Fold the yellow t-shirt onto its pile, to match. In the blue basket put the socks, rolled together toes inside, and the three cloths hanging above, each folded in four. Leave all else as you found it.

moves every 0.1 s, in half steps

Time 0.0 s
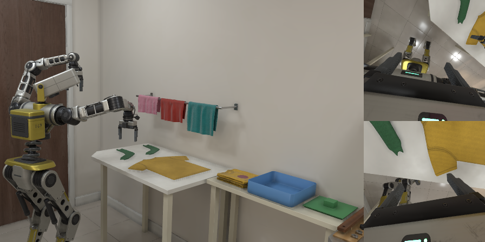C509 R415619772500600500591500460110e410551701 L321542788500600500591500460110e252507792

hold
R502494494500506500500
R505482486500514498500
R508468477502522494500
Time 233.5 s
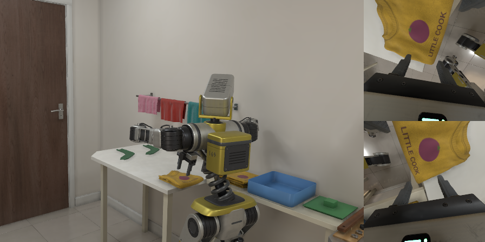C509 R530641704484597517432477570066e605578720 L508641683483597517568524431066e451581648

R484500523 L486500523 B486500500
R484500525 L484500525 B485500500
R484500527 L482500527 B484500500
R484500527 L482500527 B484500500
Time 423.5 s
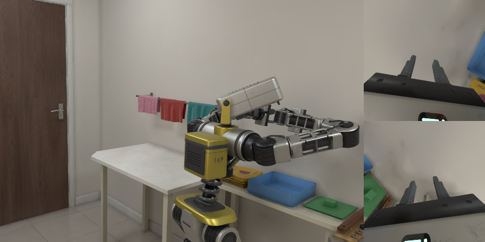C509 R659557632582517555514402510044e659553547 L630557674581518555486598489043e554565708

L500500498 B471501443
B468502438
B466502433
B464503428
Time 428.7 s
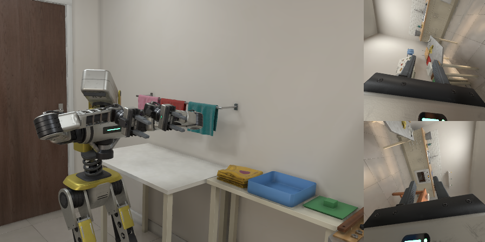C509 R476557549575517436513402489044e389553528 L509557589575517436487599511043e521565668

B500500547
B500500553
R500500502 L500500500500498500500 B500500559
B500500564
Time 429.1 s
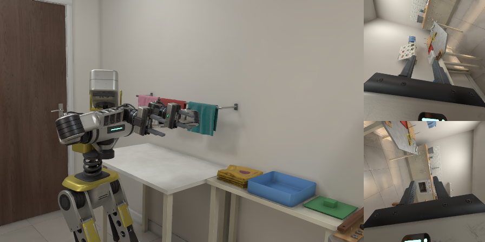C509 R491557563584517449515402491044e408553527 L517557607585517450485599508043e517565686

L500500500 B500500568
L500500502 B500500572
B500500576
B500500579
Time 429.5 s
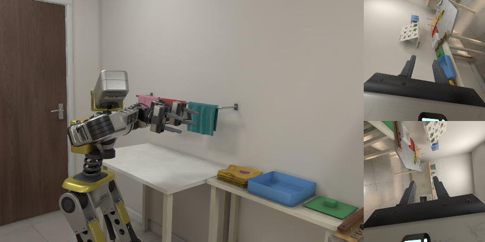C509 R508557584593517469517402495044e434553531 L524557633594517470484599505043e506565709

R500500502 B500500581
B500500583
B500500585
L500500502 B500500586
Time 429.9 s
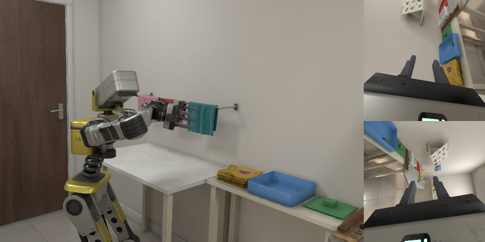C509 R520557613598517493517402499044e462553542 L524557664598517494483599500043e488565732

B500500586
R500498500 B500500586
B500500585
R500500500 B500500583
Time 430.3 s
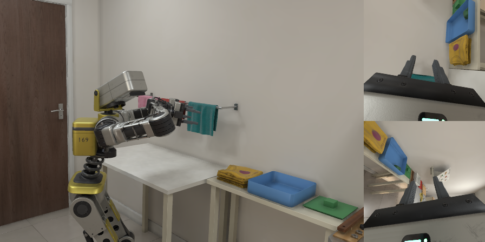C509 R525557644597517518517402503044e487553561 L516557694597517519483599496043e463565752

B500500581
B500500579
B500500576
B500500572
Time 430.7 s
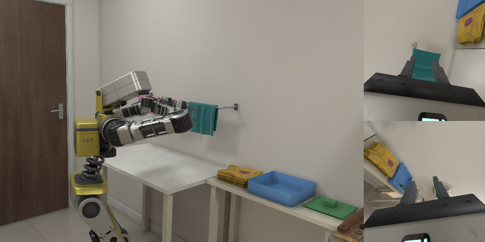C509 R523557672590517540516402507044e505553583 L502557719590517541485599492043e437565763

B500500568
B500500563
L502500498 B500500558
B500500553
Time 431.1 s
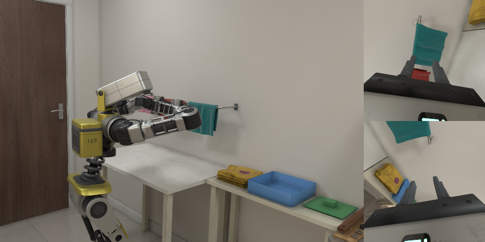C509 R517557694581517556514402510044e515553604 L487558736581517556486599490043e415565768

R500500498 B500500547
B500500541
B500500535
B500500528
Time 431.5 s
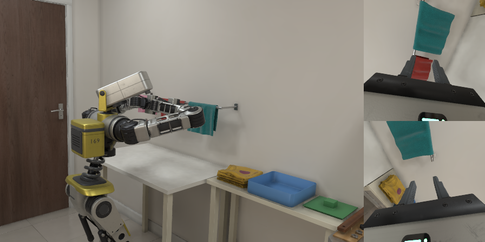C509 R511557706575517564513402511044e520553618 L477558744574517565487599488043e400565768

B500500521
R502500498 B500500514
L502500498 B500500507
B501500502
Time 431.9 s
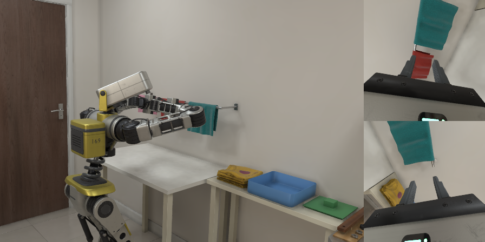C509 R508557710572517568512402512044e521553623 L473558748571517568488599488043e394565768

B502500500
B504500500
R500500500 B505500500
L500500500500502500500 B507500500
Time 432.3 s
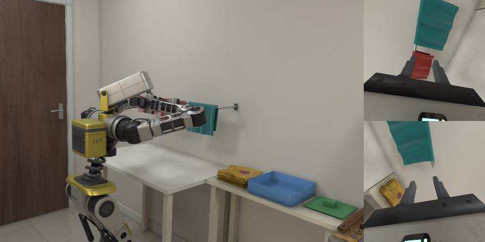C509 R510557712572517568512402512044e522553624 L475557749571517568488599488043e396565769

B508500500
B509500500
B510500500
B511500500
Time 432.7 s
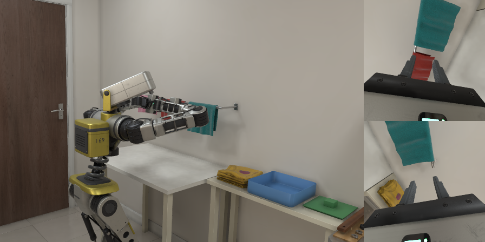C509 R513557714572517568512402512044e525553627 L477557751572517568488599488043e398565772

B510500500
B510500500
B509500500
B508500500
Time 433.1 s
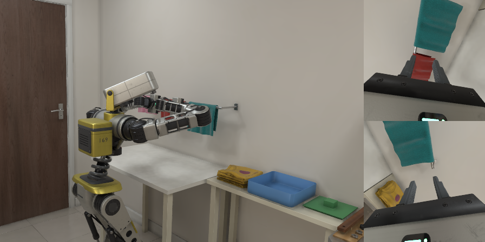C509 R516557717572517567512402512044e528553630 L480558754572517568488599488043e401565774

B507500500
B505500500
B504500500
hold
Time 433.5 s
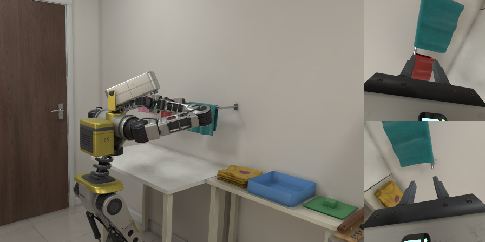C509 R517557719572517567512402512044e530553632 L482557756572517568488599488043e403565776

hold
hold
hold
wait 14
R504500504 L504500504
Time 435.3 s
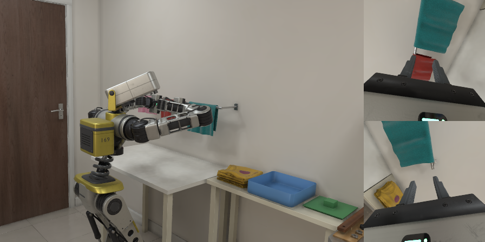C509 R517557719572517567512402512044e530553632 L482557756572517568488599488043e403565776

R522496526498500502500 L522496524498500502500
R543494547496500504500 L543494545496498506500
R552494560496498506500 L554492556496498506500
R554494560496498506500 L554492554496500506500
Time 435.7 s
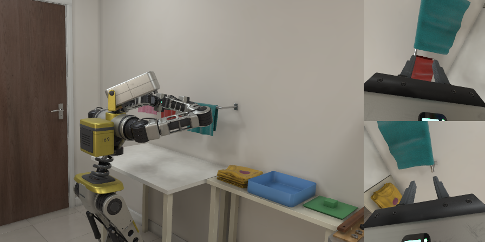C509 R525556727571521567515402514044e530554634 L490556764570521568485598485043e403566776

R552490560496498506500 L554490554496500506500
R552490560494498506500e494494526 L554490556494500506500
R552492560494498506500e492490527 L554490556494500506500
R552492558496498506500 L554490554496500504500
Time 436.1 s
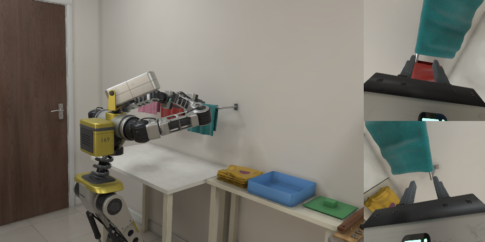C509 R536554740570527567519404519044e529554640 L501554776569527567481596481043e406565775

R552490560496498506500 L554490554496500504500
R552492558496498506500 L552492552496500506500
R542500549 L545500545
R535510537 L538508535e515498493
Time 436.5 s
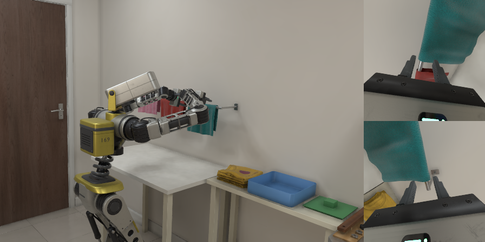C509 R546553752568531566522405522044e526554648 L512553787568531567478595478043e412564773

R530514528 L530512528
R524512524 L526510522
R519508519 L521510518
R515508517 L517508515
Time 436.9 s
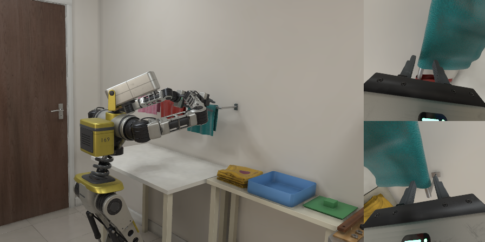C509 R552556757568531567522405522044e526556651 L518556792568531567478595478043e415565772

R513506513 L511506513
R511504509 L511506509
R508502507 L507504509
R504502506 L506502506
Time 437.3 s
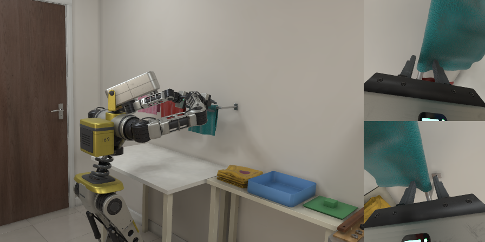C509 R554557760568531567522405522044e525557653 L520557794568531567478595479043e416565771

hold
R502500500
hold
hold
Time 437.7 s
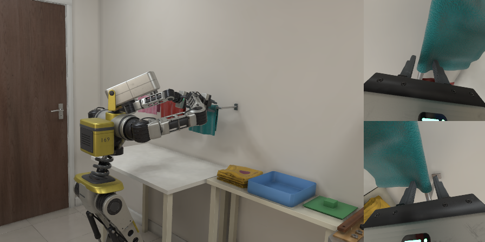C509 R555557760568531567522405522044e525557653 L520557795568531567478595479043e416565771

L500500500
hold
hold
hold
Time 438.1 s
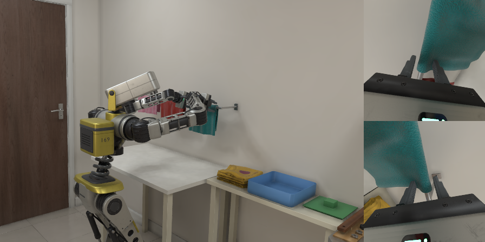C509 R555557760568531567522405522044e525557653 L520557795568531567478595478043e416565771

hold
hold
hold
hold
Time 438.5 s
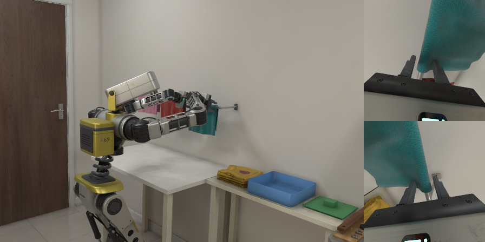C509 R555557760568531567522405522044e525557653 L520557795568531567478595478043e416565771

hold
hold
hold
hold
hold
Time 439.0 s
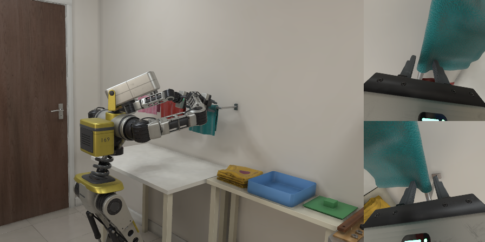C509 R555557760568531567522405522044e525557653 L520557795568531567478595478043e416565771

hold
hold
hold
R500502502500500500497 L500500500500500500497
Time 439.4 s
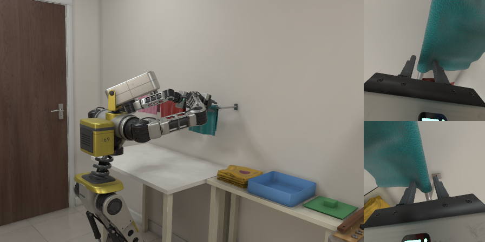C509 R555557760568531567522405522044e525557653 L520557795568531567478595478042e416565771

L502500502500500500496
R502500502500500500496 L502500502500500500497
R502500500500500500497
L500500498500500500497
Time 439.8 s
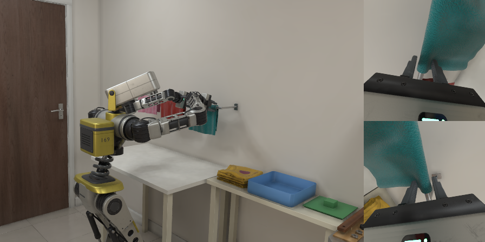C509 R555557760568531567522405522038e525557654 L520557795568531567478595478034e417565771

R500500500500500500497
R500500500 L500500500
hold
R500500500500500500497 L500500500500500500497
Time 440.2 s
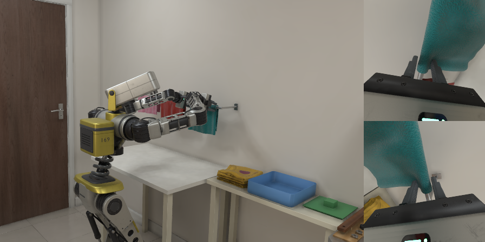C509 R555557760568531567522405522032e525557654 L520557795568531567478595478031e417565771

L500502502500500500496
R502500500500500500497 L500502502500500500497
hold
R500500500500500500497 L500500500500500500497
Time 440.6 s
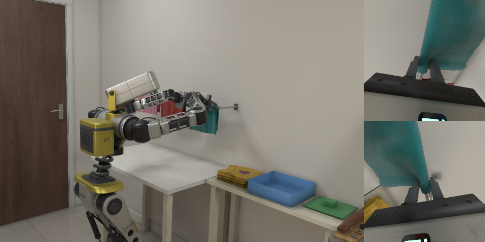C509 R555557760568531567522405522026e525557654 L520557795568531567478595479025e417566771

hold
hold
hold
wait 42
R500502500500500500497 L500500500500500500497
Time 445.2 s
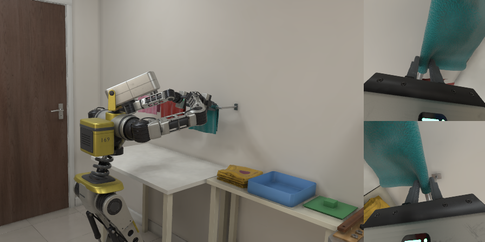C509 R555557760568531567522405522026e525557654 L520557795568531567478595479026e417566771

R500502500500500500496 L500500500500500500496
hold
R500502500500500500497 L500502500500498500497
hold
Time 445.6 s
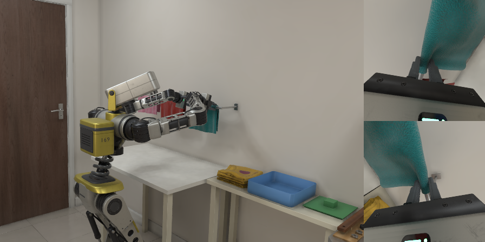C509 R555557760568530567521405521022e525557654 L520557795568530567478595479021e417565771

hold
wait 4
R498502498 L498500498
R496500496 L496500496
R494500496 L494498494
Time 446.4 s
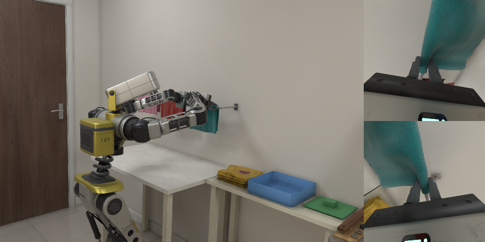C509 R555557760568530567521405521022e525557653 L520557795568530567478595479021e417565771

R492500493 L494498494
R492500493 L494498494
R492500493 L492498493
R490500493 L493498491
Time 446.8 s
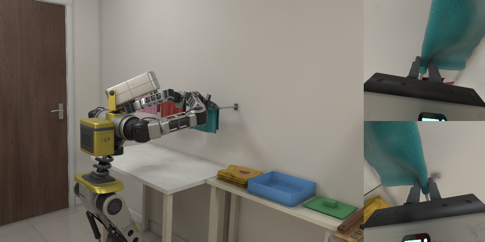C509 R554556759568530567521405521022e525557653 L519556794568530567478595479021e416565771

R490500493 L492498493
R494500496 L496500496
R498500498498500502497 L498500498500500500497
R498500498500500502496 L498500498500500500496
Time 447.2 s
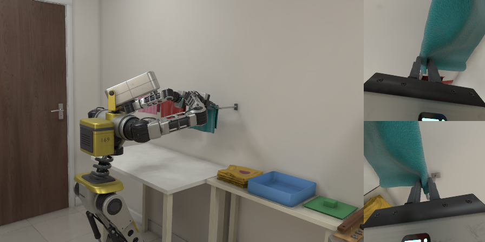C509 R553556758568531567522405522018e525556652 L518556793568530567479595479017e416565771

R498500498 L498500498
R500500498500500500497 L498500498498500502497
R498500498
R498500498500500500497 L498500498500502500497
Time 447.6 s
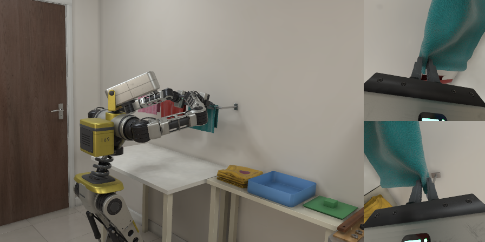C509 R552556757568531567522405522014e526556652 L518556792567531567478595478013e415565771

R498498498 L496498498
R496498498500500500497 L496498498500500500497
R496498496 L498498498
L498498496
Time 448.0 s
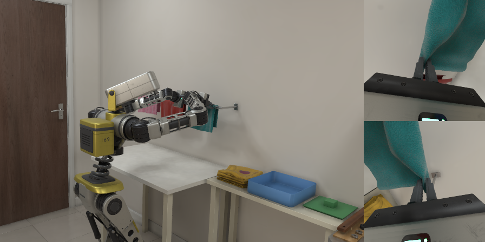C509 R551556757568531567522405522010e526556651 L517555792568531567478595478006e415565772

R496498498 L496498496
R496498498 L496498498
R496498496 L496498498
R496498496
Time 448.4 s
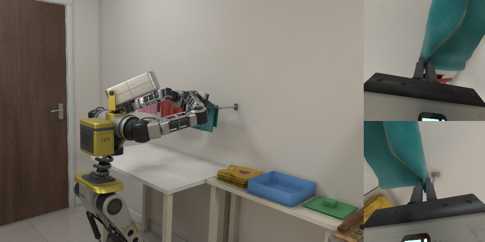C509 R551555756568531567522405522010e526556650 L516555791568531567478595478006e414565772

L496500498
L498500498
hold
L500500500
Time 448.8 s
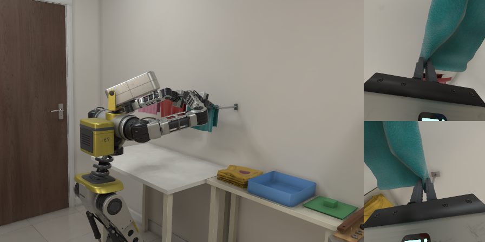C509 R550555756568531567522405522010e526556650 L516555791568531567478595478006e414565772

hold
hold
hold
hold
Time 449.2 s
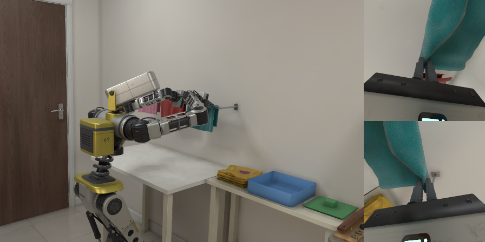C509 R550555756568531567522405522010e526556650 L516555791568531567478595478006e414565772

hold
hold
hold
hold
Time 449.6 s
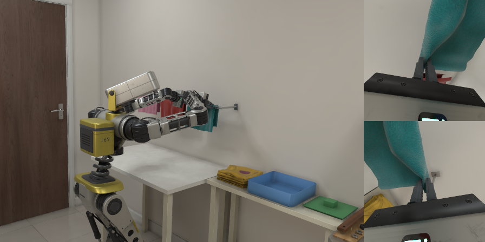C509 R550555756568531567522405522010e526556650 L516555791568531567478595478006e414565772

hold
hold
hold
R500500500500500500495
R500500500500500500495
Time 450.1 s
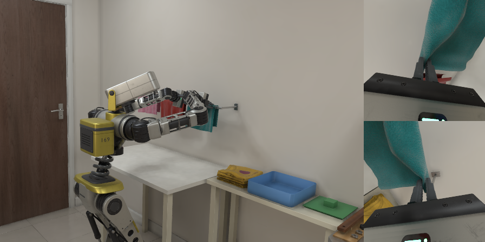C509 R550555756568531567522405522006e526556650 L516555791568531567478595478006e414565772

hold
hold
hold
R500500500500500500490
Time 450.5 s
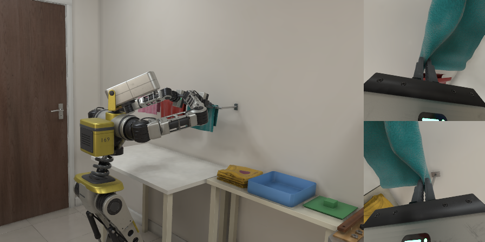C509 R550555756568531567522405522006e526556650 L516555791568531567478595478006e414565772

hold
hold
hold
hold
